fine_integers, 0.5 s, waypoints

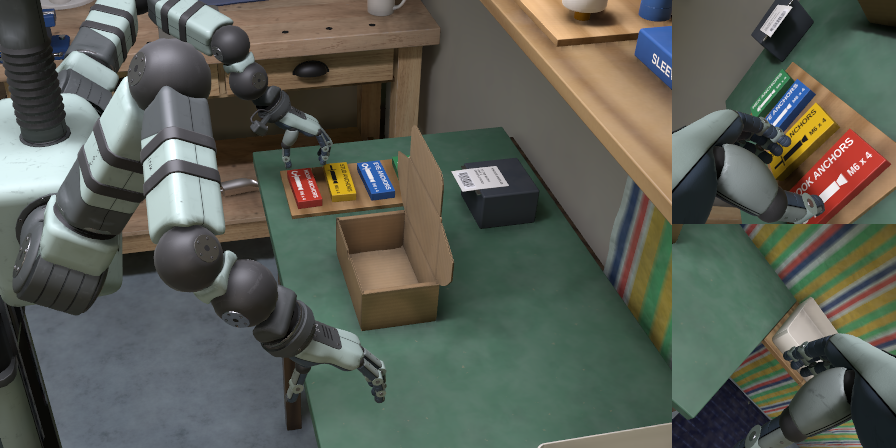R 383 -411 1059, 0 0 -100, 100 0 0, 81, tips 13 -10 103, 18 89 104, 3 90 105, -11 90 102. L 467 302 930, 1 -1 -100, -100 -3 -1, 54, tips 13 -6 105, 18 -73 106, 4 -73 105, -10 -73 102. Base. Camera 244 -1127 1835, 16 79 -59, 98 -19 0
38286,-41098,105892,-22207,-22212,11,8060,1254,-1034,10330,1775,8897,10428,330,8962,10529,-1055,8989,10218,46698,30154,92972,22555,-21857,154,5397,1269,-617,10472,1760,-7274,10566,351,-7275,10530,-1038,-7334,10214,0,0,0

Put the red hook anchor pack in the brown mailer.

38299,-41096,105888,-22209,-22215,15,8060,1251,-1033,10330,1776,8897,10428,329,8961,10529,-1056,8988,10219,46147,30194,87315,22552,-21856,167,5432,1281,-583,10471,1758,-7312,10559,347,-7202,10527,-1044,-7342,10214,-3,4,-2
